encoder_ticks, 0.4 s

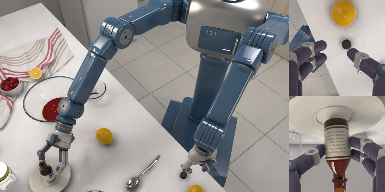R joints 105 23 52 -84 10 -18, 833 -451 965, 81 -7 -58, 11 99 3, 33, tips 0 -25 145, 12 25 146, -12 27 147. L joints 118 -18 51 11 -67 141, 664 47 999, -4 -3 -100, 63 -77 0, 33, tips 0 25 145, 12 -24 147, -12 -24 147. Torso joints 771. Camera 1126 28 1887, -61 -23 -76, -34 94 0
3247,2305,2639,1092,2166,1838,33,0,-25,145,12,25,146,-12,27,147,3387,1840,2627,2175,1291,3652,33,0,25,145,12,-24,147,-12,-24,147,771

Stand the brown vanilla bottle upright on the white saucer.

3224,2304,2627,1199,2179,1734,19,0,1,135,12,5,139,-12,5,140,3387,1840,2627,2175,1290,3652,32,0,25,146,12,-24,147,-12,-25,146,771
